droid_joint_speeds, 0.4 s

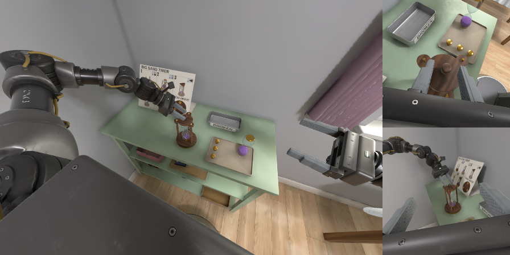R joints 33 45 -7 137 -54 10 -99, 427 -134 1184, 25 97 -7, 97 -24 8, 110. L joints 106 66 -122 112 -25 17 -105, 525 276 1014, 29 -70 -66, -92 -38 0, 42. Torso joints 757. Camera 121 34 1450, 59 29 -75, 44 -90 0

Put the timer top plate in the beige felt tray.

[0.00, 0.00, 0.00, 0.00, 0.00, 0.00, 0.00, 0.00, -0.09, -0.05, 0.00, -0.01, 0.07, -0.07, 0.00, 0.62, 0.000]
